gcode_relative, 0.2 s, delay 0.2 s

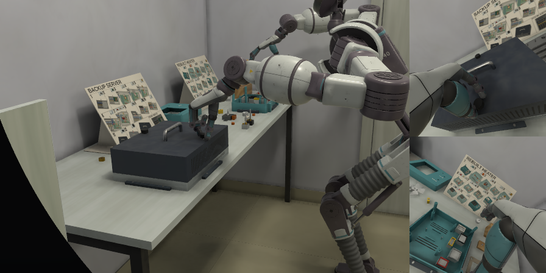R 582 -463 1014, 0 0 -100, 100 0 0, 119, tips 21 -28 143, 30 144 145, 6 145 145. L 520 599 918, 5 1 -100, -97 -25 -5, 1, tips 2 -44 153, 41 -76 155, 9 -55 88. Base. Camera -35 1877 1325, 38 -88 -29, -92 -39 -4

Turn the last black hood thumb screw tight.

T2 G91 G1 X0.0 Y0.0 Z0.0 A0.0 B0.0 C0.0 S15.7
T2 M100 (thumb) 6.3 -0.4 -0.4
T2 M100 (index) -5.7 1.0 -0.4
